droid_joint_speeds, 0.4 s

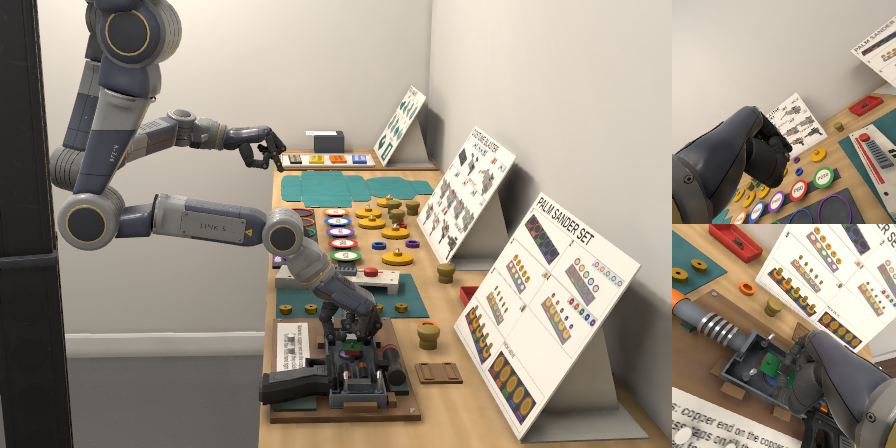R joints 25 -14 -10 95 -1 -43 0, 403 -259 25, 2 3 -100, 97 -26 1, 6, tips 18 32 106, 18 61 108, 6 45 63, -11 43 56, -22 42 51. L joints 26 -17 17 111 78 -61 -78, 414 283 220, 62 -17 -77, -74 21 -64, 0, tips 21 -44 80, 17 -47 124, 6 -44 74, -10 -40 66, -22 -39 59. Torso joints 797. Base. Camera -35 -1524 614, 30 92 -27, 95 -30 1

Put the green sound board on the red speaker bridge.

[0.00, 0.00, 0.00, 0.00, 0.00, 0.00, 0.00, 0.89, 0.000, -0.021, 0.007, -0.004, 0.024, 0.007, 0.000, 0.000, 0.000, 0.000, 0.000, 0.000, 0.000, 0.000, 0.000, 0.00, 0.00, 0.00, 0.00, 0.00, 0.00, 0.00, 1.00, 0.000, 0.000, 0.000, 0.000, 0.000, 0.000, 0.000, 0.000, 0.000, 0.000, 0.000, 0.000, 0.000, 0.000, 0.000, 0.000, 0.000, 0.000, 0.000]
